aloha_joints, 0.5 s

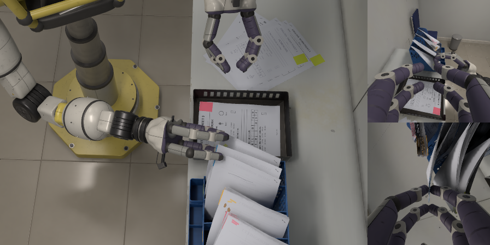R joints 23 -8 -38 99 -148 16 14, 769 262 1007, 63 72 28, -26 53 -80, 0, tips 31 -11 236, 29 15 236, -29 9 236, -29 -10 236. L joints -41 102 73 142 -100 67 -36, 595 371 1155, 76 -22 -62, -27 -96 0, 25, tips 30 25 235, 29 -25 235, -29 -25 235, -29 26 234. Torso joints 538. Camera 1298 -55 2491, -39 15 -91, 36 93 0
[-0.713, 1.777, 1.270, 2.479, -1.745, 1.178, -0.628, 0.13, 0.030, 0.025, 0.235, 0.029, -0.025, 0.235, -0.029, -0.025, 0.235, -0.029, 0.026, 0.234, 0.400, -0.134, -0.663, 1.720, -2.591, 0.275, 0.236, 0.00, 0.031, -0.011, 0.236, 0.029, 0.015, 0.236, -0.029, 0.009, 0.236, -0.029, -0.010, 0.236, 0.538]

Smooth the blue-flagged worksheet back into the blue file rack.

[-0.713, 1.777, 1.270, 2.479, -1.745, 1.177, -0.628, 0.13, 0.030, 0.026, 0.235, 0.029, -0.025, 0.235, -0.029, -0.025, 0.235, -0.029, 0.026, 0.235, 0.400, -0.132, -0.664, 1.720, -2.590, 0.274, 0.236, 0.00, 0.030, 0.005, 0.229, 0.029, -0.009, 0.226, -0.029, -0.014, 0.225, -0.029, 0.014, 0.225, 0.538]
